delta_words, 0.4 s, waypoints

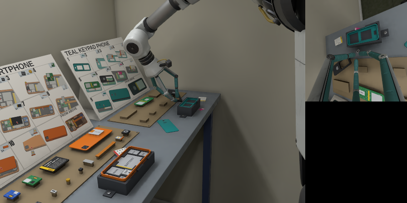R 79 387 1133, 51 83 23, -76 56 -34, 16, tips 0 -9 200, 15 9 199, -15 9 199. Base. Camera 431, -1 33 94, 100 4 0

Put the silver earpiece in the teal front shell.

R right 8 down 2 away 1 close 3t500500500i498499500m502499500 B500499500
